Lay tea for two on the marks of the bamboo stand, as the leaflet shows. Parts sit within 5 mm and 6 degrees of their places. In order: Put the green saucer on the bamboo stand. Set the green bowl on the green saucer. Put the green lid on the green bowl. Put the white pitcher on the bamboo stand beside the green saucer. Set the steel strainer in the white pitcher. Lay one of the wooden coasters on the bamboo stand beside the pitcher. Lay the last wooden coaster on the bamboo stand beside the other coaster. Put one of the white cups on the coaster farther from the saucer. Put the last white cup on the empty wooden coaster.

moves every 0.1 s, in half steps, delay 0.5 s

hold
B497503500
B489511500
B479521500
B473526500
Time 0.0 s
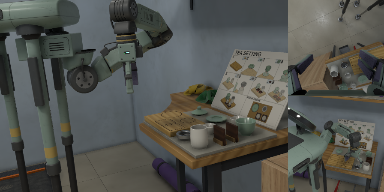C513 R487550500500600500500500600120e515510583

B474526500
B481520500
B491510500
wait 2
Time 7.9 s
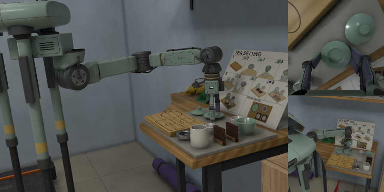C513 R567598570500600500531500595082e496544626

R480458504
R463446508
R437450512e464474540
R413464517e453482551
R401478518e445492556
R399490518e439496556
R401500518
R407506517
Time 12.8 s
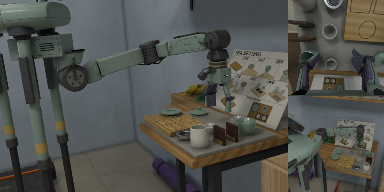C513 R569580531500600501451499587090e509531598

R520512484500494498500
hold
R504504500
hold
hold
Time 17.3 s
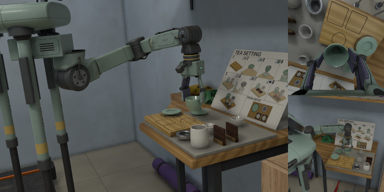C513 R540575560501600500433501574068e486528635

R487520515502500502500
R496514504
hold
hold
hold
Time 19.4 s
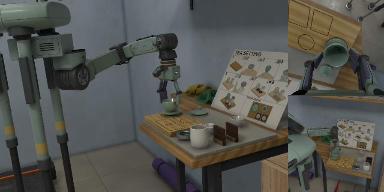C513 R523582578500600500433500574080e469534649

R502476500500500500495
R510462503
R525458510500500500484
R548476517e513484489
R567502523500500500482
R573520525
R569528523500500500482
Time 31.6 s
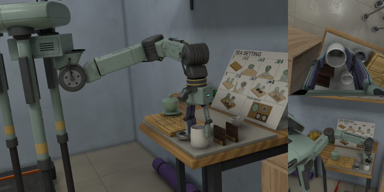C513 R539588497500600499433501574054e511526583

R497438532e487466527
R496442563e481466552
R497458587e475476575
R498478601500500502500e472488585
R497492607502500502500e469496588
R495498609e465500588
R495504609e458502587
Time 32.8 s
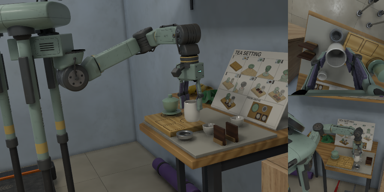C513 R538573530501600500433501574054e498518614

R500520516
R500512504
R500504500
R500500500
hold
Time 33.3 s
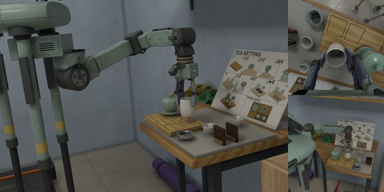C513 R537577551500600500433500575054e490521628

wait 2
R500504500
R500510500
R502512500
R502508498
R500504498
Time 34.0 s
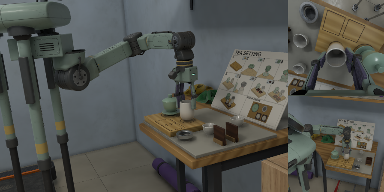C513 R537580553500600500433500574054e489522629

R498502500500500502515
hold
hold
hold
hold
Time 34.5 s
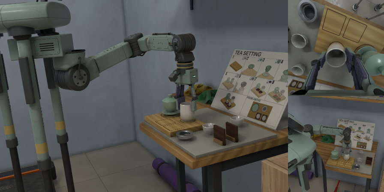C513 R537583553500600500433500574054e490524629

hold
hold
hold
R500486500
R500470498
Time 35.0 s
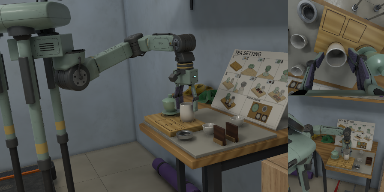C513 R537583553499600500433499574069e490524629

R499452492500492500500
R496446482500484500500e500464482
R494464464500474500500
R493490450502466500503
R493512446502462500500
R491518453500462498500e521502472
R492518459500462498500e520508476
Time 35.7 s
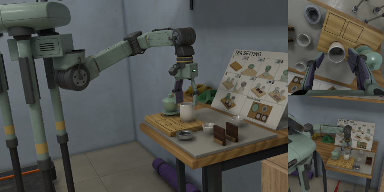C513 R537575552499600500430499572069e490521629

R492520461498462500500e517502474
R494520460498462500500
R494520460500462500503
R494522460500462500500
R494522460500462500503
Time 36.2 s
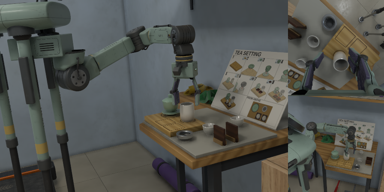C513 R535575538500600501409500542072e495517619

R492522459500464498500
R491524455500464498500e514492462
R492524457500470500500e502460456
R492520463500478500500e478406440
R497514472498484500500e472406441
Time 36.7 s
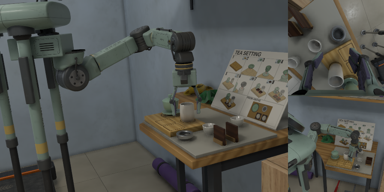C513 R533581528499600501400499508076e499516611

R502508480498488500500e481442456
R503506490e494480479
Re497494494
hold
hold
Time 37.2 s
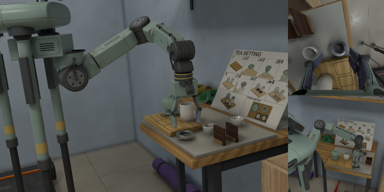C513 R531587518500600501401500484076e499507600

hold
hold
R490502501500504500500
R484506502500508498500e503510512
R486512501500516498500e512526517
R492520501500522500500e518542520
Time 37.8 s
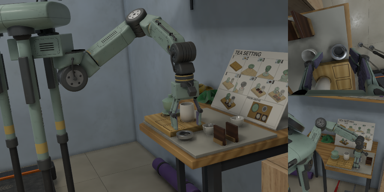C513 R531588516500600500402500481076e497499594

R494528501500518500500e522550518
R498530500500508500500e522550514
R500522500500502500500e515538511
R500514500e511528507
R500506500e504514504
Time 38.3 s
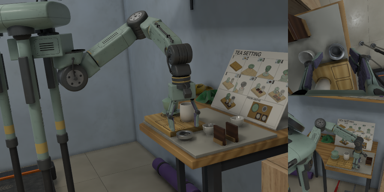C513 R529590516500600500400500491076e499504597

hold
hold
R500500500500500500478
hold
R500502500
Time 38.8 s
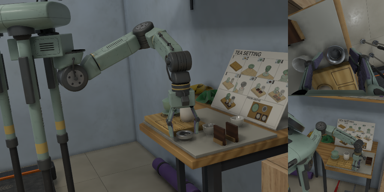C513 R528595516500600500400500495076e503513600

hold
hold
hold
hold
R500500500500500500494
hold
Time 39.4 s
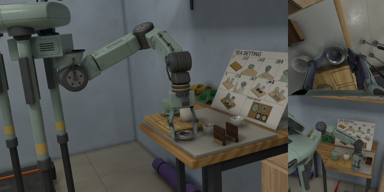C513 R528595516500600500400500495064e503513600

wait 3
R500488502500504500500
R500474504500508500500e499508514
R503458510500516500500e500516520
R504450518500524500500e494508523
R507450527500530500500
R507454533500534500500e491508531
R508462537500536502500e495526535
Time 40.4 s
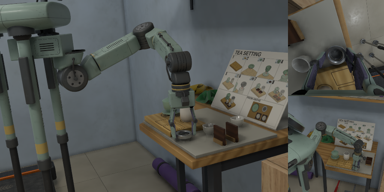C513 R528595516500600500400500496058e502513600

R508468541502538502500e493524533
R510474541502536500500e489510529
R510474541500536500500e485502530
R508476541500536500500
R510478543500536500500
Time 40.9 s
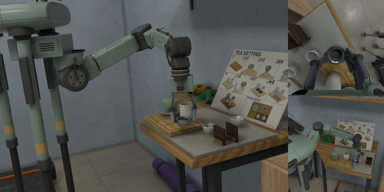C513 R530581522501600499403501523058e500517609

R510480543502536500500
R511480545500536500500
R511480549500536500500
R511484551500534500500e479502530
R511490549502530500500e477490526
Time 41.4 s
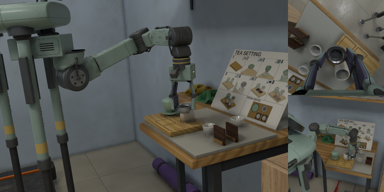C513 R532575533500600500414500551058e497519616

R511498545502524500500e478492524
R507510529500516500500e488504517
R504518516500508500500
hold
hold
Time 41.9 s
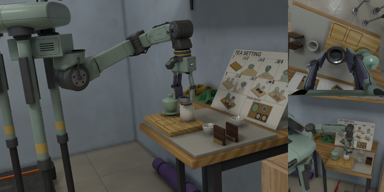C513 R535569546500600499436501577058e492521625

R500500500
hold
hold
hold
R500506500
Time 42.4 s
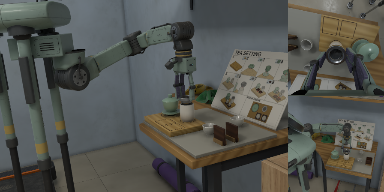C513 R537571553500600500447500585058e489521629

R500514498500500502500
R500516498
R500516500
R498512500
R498508500
R500504500
